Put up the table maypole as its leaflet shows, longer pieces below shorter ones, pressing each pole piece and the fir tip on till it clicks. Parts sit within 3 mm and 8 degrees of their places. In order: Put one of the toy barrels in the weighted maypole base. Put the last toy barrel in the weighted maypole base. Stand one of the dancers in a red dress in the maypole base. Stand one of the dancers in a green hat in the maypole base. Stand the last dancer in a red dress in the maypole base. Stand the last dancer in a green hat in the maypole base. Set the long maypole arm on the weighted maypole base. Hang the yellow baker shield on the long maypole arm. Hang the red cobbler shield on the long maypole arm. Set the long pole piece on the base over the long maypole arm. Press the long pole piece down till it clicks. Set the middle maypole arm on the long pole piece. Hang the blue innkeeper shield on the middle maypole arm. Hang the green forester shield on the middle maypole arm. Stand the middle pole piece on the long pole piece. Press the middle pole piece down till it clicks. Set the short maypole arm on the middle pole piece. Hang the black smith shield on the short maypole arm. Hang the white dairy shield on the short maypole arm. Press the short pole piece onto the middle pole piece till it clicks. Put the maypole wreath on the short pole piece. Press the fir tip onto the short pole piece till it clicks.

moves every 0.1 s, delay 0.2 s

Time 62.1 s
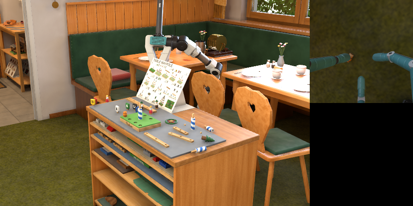C519 R612857999510598517449520416050t500469699i527516699m473516699e630712999

R486514521499503500500
R486516522
R487518523500503500500
R488520522
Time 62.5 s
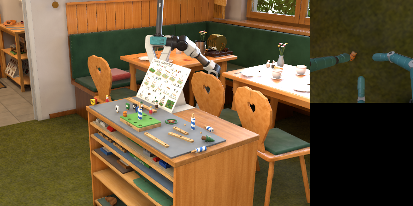C519 R608862999511598515447519417050t500469699i527516699m473516699e625718999

R489522520499503500500
R491523519499503500500
R492524518
R493524516500502500500
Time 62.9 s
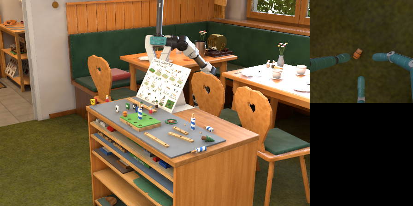C519 R605869999511598514444518419050t500469699i527516699m473516699e616724999

R493522514500502500500
R495514510
R497507505
hold
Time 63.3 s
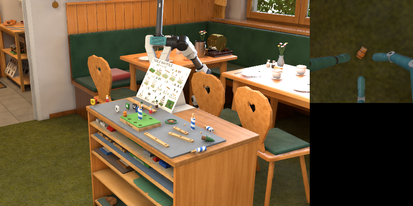C519 R603877999510599513442517420050t500469699i527516699m473516699e606730999

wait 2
R499498499
R499501498e500504500
R498508496499500500500e501511499
R498518494e503522497
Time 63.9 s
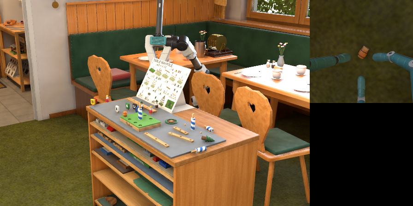C519 R603878999511598514442517420050t500469699i527516699m473516699e605731999

R498528493e502530497
R500533495e500535498
R500531499500500500500e501535498
R500527502e503534497
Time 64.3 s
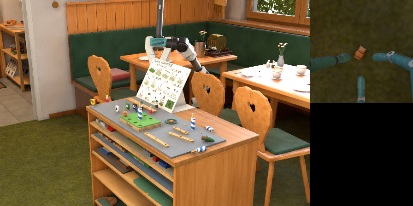C519 R602885999510599512442516420050t500469699i527516699m473516699e606739999

R501521504501500500500e508531494
R501512506e510525492
R501503507e507516493
Re502508496
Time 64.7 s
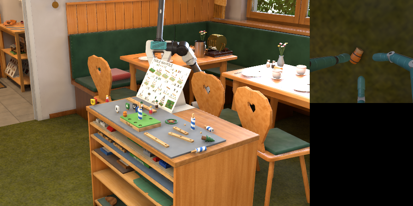C519 R602894999510599512442516420050t500469699i527516699m473516699e609749999

hold
R500499499501500500500
hold
hold
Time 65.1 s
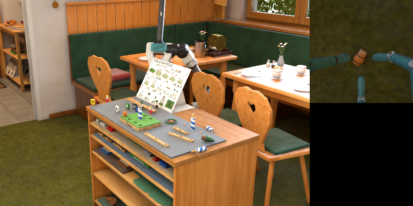C519 R603894999510599513442517420050t500469699i527516699m473516699e610751999

R500505500
R501512501
R501517502
R502519502
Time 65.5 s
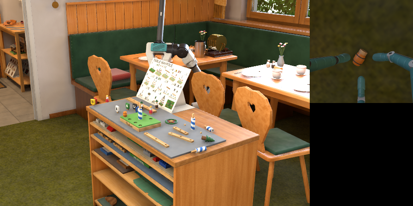C519 R603896999510599514442517420050t500469699i527516699m473516699e608752999

R502519502501500500500
R502517502
R501511501
R500505500
